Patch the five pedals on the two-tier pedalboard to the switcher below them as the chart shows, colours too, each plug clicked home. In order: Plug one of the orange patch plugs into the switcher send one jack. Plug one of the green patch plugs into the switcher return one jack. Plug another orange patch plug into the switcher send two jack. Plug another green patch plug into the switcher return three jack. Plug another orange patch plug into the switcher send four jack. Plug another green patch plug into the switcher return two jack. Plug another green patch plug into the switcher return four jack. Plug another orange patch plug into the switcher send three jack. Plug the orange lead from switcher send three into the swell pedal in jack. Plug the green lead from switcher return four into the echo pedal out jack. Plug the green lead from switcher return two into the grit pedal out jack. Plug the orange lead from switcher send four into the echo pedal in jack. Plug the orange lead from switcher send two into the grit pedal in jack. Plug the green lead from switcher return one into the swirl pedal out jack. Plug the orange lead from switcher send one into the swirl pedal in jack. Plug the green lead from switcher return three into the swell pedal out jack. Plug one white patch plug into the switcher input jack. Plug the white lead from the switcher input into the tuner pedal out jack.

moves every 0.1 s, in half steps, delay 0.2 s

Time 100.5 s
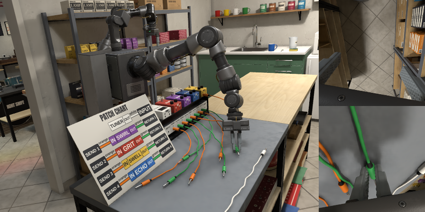C518 R573640502495591459599500488013e556520557 L486547768500600500440500580110e427484747

R499420551511546496500e468434522
R501424560513554495500
R503430566516556491500e451440491
R506436573517554487500e435442461
R505442579516554485500e430452447
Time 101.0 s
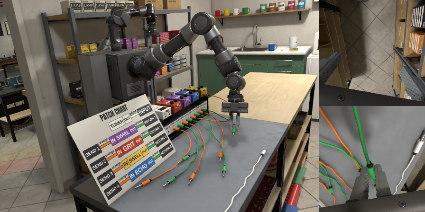C518 R573621515485594469589499454013e547504560 L486547769500600500440500580110e427484746

R504448583514554485500e433468444
R505452587511554486500e439480443
R504460589509554490500e456490457
R504466589504556493500e472498469
R500474592503558497500e489502485
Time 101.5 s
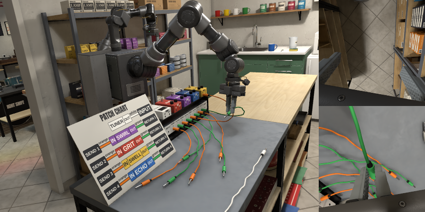C518 R574607535488599488557497418013e531495546 L486547768500600500440500580110e427484746

R497478596500558502500e503502503
R492484597500558508500e517502516
R491492596501560513500
R487498595503560515500
R480506598504562517500
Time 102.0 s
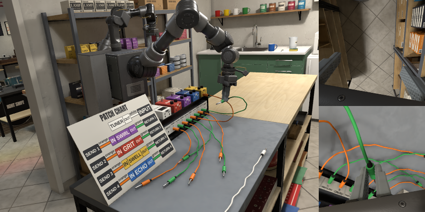C518 R572601559484599496510497401013e533496547 L486547769500600500440500580110e427484746

R474512595508562520500
R469520593510562521500
R466526589512556519500
R460532577511548515500
R462532559510534510500
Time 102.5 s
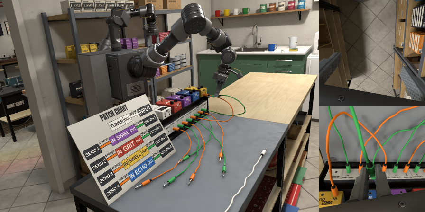C518 R566604583470594513457498410013e539505543 L486547769500600500440500580110e427484746

R468526540508518508500
R481514520
R492506508 L500500502
hold
hold
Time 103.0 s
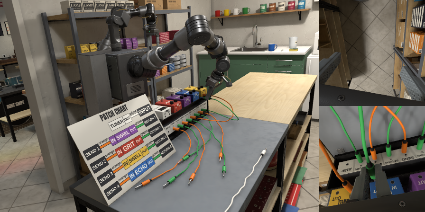C518 R558610594466591525440500420013e541514537 L486547768500600500440500580110e427484746

hold
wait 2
R493500505
R488500509
R485500511
R483500513
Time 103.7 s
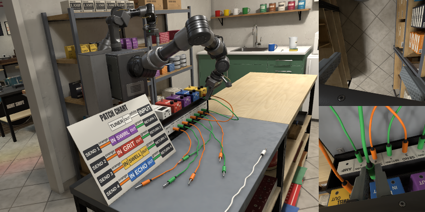C518 R558610595466591525440500420013e540514537 L486547769500600500440500580110e427484746

R480500516
R473500521
R470500524
R466500525
R468500524
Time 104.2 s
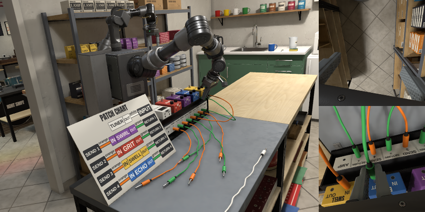C518 R553610599467591525440500420013e540514537 L486547768500600500440500580110e427484746

R473500521503498503500
R478500516
R485500511
R493500505
R500500500
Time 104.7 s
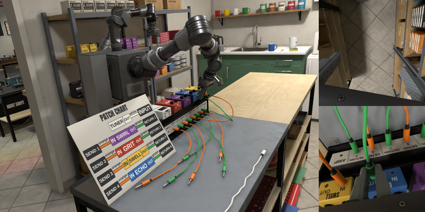C518 R550610601468592524440500420013e540513537 L487547768500600500440500580110e427484746

R500498498
hold
hold
R502500498502500502515
hold
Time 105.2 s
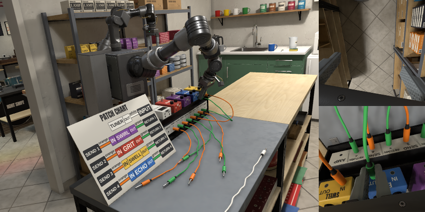C518 R550610601467591525441500419013e541514537 L486547769500600500440500580110e427484746

hold
hold
hold
R498498500
hold
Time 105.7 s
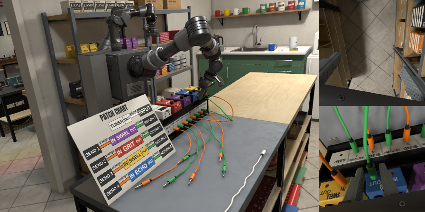C518 R551610600466591525441500419028e541514537 L486547769500600500440500580110e427484746

hold
hold
R514488485
R527474461500498500500e479480493
R541464417504488501500e468470489
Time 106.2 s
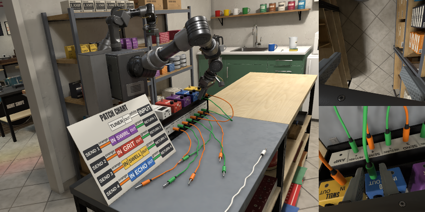C518 R551609599466591525441500419028e540514536 L486547769500600500440500580110e427484746

R548462378507476504500e468464497
R551470346515466507500e487462520
R553480331518460510500
R553490331520458513500
R549498337519460515500
